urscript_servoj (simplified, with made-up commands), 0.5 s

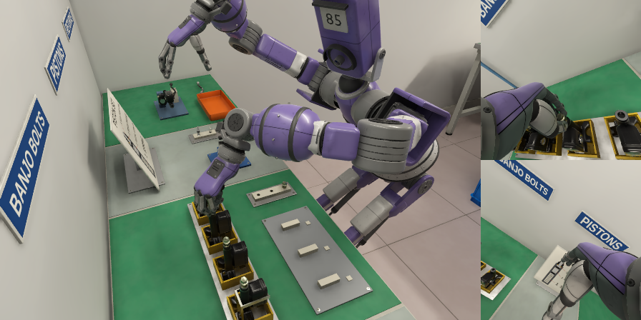R joints 155 27 -70 73 -102 103 -136, 586 -121 1182, 0 0 -100, 100 0 0, 96, tips 15 -12 123, 21 106 124, 4 106 125, -13 107 122. L joints 153 37 -112 97 74 -77 84, 624 172 936, 0 0 -100, -92 -40 0, 4, tips 15 -39 123, 24 -62 125, 6 -55 124, -10 -40 62. Torso joints 276. Base. Camera 733 726 1491, -26 -76 -59, -94 35 -4
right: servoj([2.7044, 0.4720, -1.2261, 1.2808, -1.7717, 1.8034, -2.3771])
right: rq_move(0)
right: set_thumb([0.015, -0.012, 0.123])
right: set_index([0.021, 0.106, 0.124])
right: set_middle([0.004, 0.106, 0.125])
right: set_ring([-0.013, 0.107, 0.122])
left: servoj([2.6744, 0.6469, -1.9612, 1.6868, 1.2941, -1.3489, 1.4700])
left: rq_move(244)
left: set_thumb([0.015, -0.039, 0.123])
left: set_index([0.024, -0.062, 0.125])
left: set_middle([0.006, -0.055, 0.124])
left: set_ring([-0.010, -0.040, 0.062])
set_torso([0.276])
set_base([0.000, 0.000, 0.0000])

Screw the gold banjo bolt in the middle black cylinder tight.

right: servoj([2.7069, 0.4705, -1.2258, 1.2776, -1.7717, 1.8047, -2.3789])
left: servoj([2.5265, 0.8533, -1.7751, 1.5716, 1.7163, -0.9804, 0.1238])
left: rq_move(255)
left: set_thumb([0.016, -0.050, 0.119])
left: set_index([0.023, -0.056, 0.123])
left: set_middle([0.006, -0.052, 0.122])
left: set_ring([-0.010, -0.042, 0.057])
set_torso([0.275])
